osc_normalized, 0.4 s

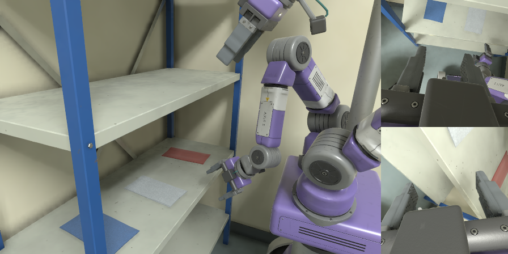R 347 67 701, 69 -19 -70, 62 -34 71, 88. L 252 314 1147, 59 -2 -81, -3 -100 1, 53. Camera 96 833 1179, 40 -86 -32, -90 -43 2

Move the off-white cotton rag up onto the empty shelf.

[0.182, 0.244, -0.349, -0.182, -0.168, 0.305, -0.81, -0.017, 0.214, 0.367, -0.003, -0.234, -0.001, 0.04]
